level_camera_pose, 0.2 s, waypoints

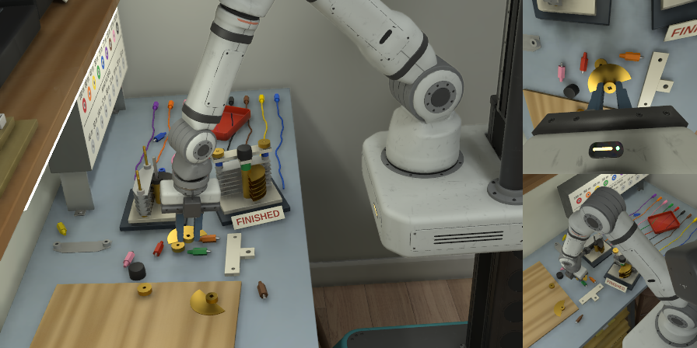R -201 863 1204, -15 99 7, 97 14 19, 21. Base. Camera 924, -3 52 85, 100 6 0
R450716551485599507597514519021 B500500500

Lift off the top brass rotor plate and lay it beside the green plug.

R450716547490599504599510504015
